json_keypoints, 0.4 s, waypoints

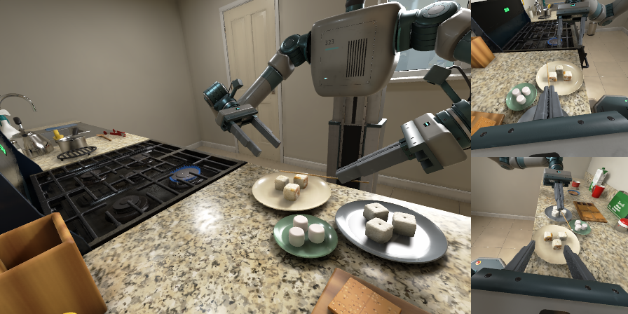R 594 -51 101, 9 82 -57, 99 -10 0, 75. L 650 179 94, 16 -80 -57, -98 -21 1, 2. Camera 1071 297 308, -66 -66 -36, -67 73 -11
{"right": {"points": [583.6, -148.9, 169.4, 546.6, -45.9, 101.0, 641.2, -55.5, 101.5]}, "left": {"points": [630.0, 275.5, 162.6, 639.2, 177.1, 93.7, 660.4, 181.6, 93.6]}}

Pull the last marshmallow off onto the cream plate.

{"right": {"points": [497.1, -205.1, 216.2, 481.4, -91.6, 150.6, 584.3, -130.6, 150.9]}, "left": {"points": [670.4, 175.8, 158.4, 700.3, 81.8, 89.3, 718.6, 89.7, 89.3]}}
